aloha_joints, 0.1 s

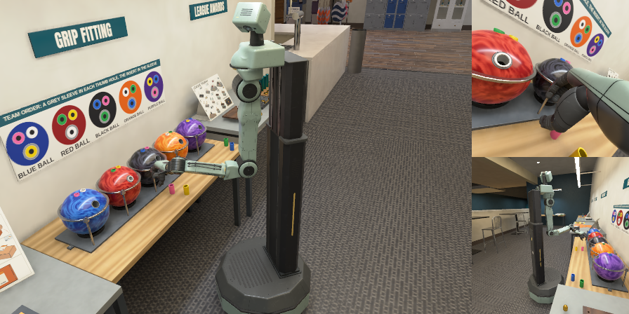R joints 5 -4 110 -52 -76 75, 528 -209 128, 27 -30 -91, 17 -92 36, 45, tips 20 24 149, 30 88 150, 9 89 150, -13 48 80. Torso joints 660. Base. Camera 552 1426 1100, -24 -85 -48, -96 29 -4
[0.090, -0.070, 1.916, -0.904, -1.334, 1.311, 0.39, 0.020, 0.024, 0.149, 0.030, 0.088, 0.150, 0.009, 0.089, 0.150, -0.013, 0.048, 0.080, 0.660, 0.000, 0.000, 0.000]

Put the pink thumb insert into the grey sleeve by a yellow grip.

[0.161, -0.076, 1.939, -0.798, -1.417, 1.240, 0.39, 0.020, 0.024, 0.149, 0.030, 0.088, 0.150, 0.009, 0.089, 0.149, -0.013, 0.048, 0.080, 0.660, 0.000, 0.000, 0.000]
